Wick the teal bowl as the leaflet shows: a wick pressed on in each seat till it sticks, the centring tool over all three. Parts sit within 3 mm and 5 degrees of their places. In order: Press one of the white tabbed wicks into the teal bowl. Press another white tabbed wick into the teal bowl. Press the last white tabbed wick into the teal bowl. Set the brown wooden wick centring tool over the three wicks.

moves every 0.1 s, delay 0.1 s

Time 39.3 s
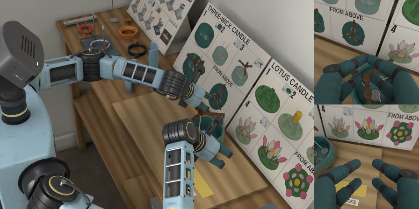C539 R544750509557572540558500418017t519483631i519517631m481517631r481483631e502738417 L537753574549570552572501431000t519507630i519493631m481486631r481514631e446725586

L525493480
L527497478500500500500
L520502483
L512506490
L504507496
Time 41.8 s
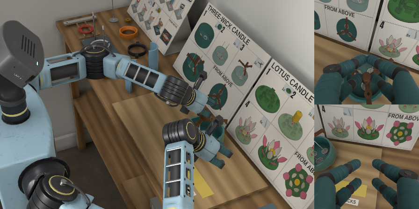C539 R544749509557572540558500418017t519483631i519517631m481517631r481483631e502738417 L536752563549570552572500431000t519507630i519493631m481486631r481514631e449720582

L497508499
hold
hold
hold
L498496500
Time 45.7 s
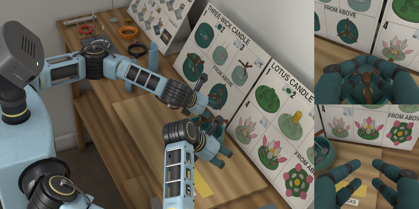C539 R544749509557572540558500418017t519483631i519517631m481517631r481483631e502738417 L539756567549568554573501431000t519507630i519493631m481486631r481514631e449721582

L498515500
L498516500
L499515500
L499514500
L499512500
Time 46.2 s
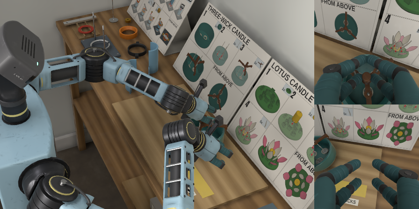C539 R544749509557572540558500418017t519483631i519517631m481517631r481483631e502738417 L539762568549568554573501431000t519507630i519493631m481486631r481514631e449724582

L499509500
L499506500
hold
hold
hold
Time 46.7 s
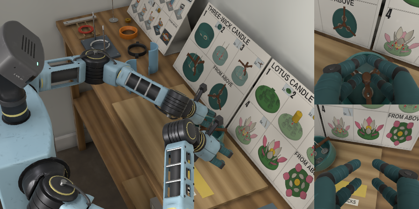C539 R544749509557572540558500418017t519483631i519517631m481517631r481483631e502738417 L539765567550568554573501431000t519507630i519493631m481486631r481514631e449725582

hold
L498499500t500499500i500502499m500504499r500496499
Lt500504500i500496499m500500499r500499499
Lt500510501i500490500m500497500r500503500
Lt500511501i500489501m500496500r500504500
Lm500496500r500504500
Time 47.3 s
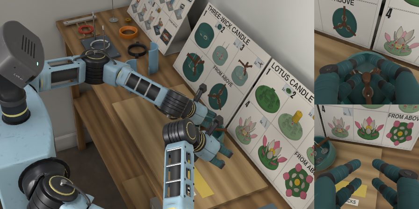C539 R544749509557572540558500418017t519483631i519517631m481517631r481483631e502738417 L539765567550568554573501431009t519513631i519488630m481484631r481516631e448725582

Lm500498500
Li500498500
hold
L499494500
L499484500
L498473500
L495467500
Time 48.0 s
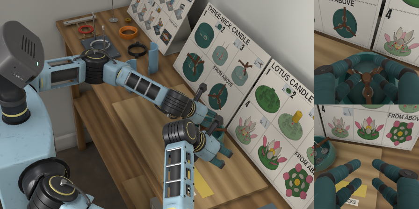C539 R544749509557572540558500418017t519483631i519517631m481517631r481483631e502738417 L539764567550568554573501431021t519519631i519482631m481481631r481519631e449725582

L484467497
L466469494501499498500
L449474491e481484525
Re500502503 L438477490502499497500e477473528
L432479489502499497500e476463526
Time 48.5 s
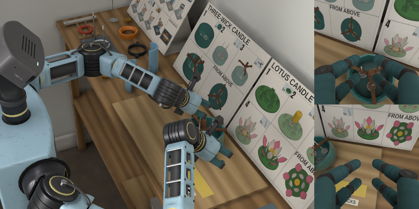C539 R544750509557572540558500418017t519483631i519517631m481517631r481483631e502738417 L531752566551567554573500431021t519519631i519482631m481481631r481519631e446720587

L430482489502498498500e476457522
L440485491e480466516
L459491494501498500500
hold
hold
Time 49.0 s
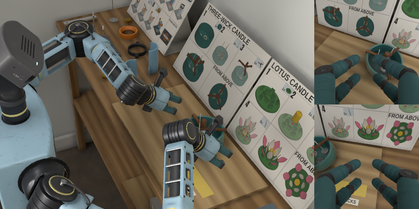C539 R544749509557572540558500418017t519483631i519517631m481517631r481483631e501738417 L508745562553564556573499432021t519519631i519482631m481481631r481519631e437707596

hold
hold
hold
hold
hold
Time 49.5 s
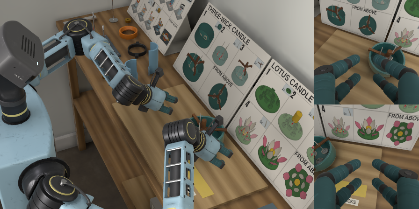C539 R544749509557572540558500418017t519483631i519517631m481517631r481483631e501738417 L507745562552564556574500432021t519519631i519482631m481481631r481519631e437706596

L499499499
hold
hold
hold
hold
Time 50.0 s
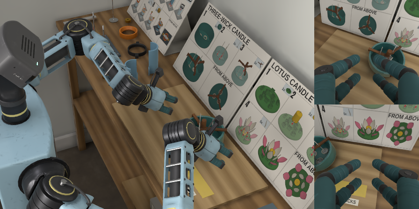C539 R544749509557572540558500418017t519483631i519517631m481517631r481483631e501738417 L507745562552564556574500432021t519519631i519482631m481481631r481519631e437706595

done
